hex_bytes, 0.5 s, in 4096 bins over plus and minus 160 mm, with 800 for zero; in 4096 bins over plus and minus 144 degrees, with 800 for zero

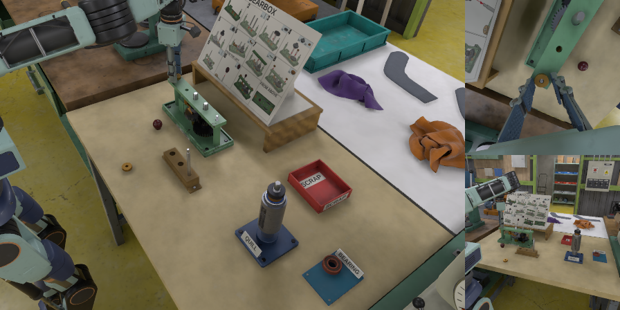R -156 684 1052, 0 100 0, -20 0 -98, 37. Base. Camera 826, 3 71 70, 100 -5 0

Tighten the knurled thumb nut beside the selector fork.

8128118057FC8034E7BBB800800800
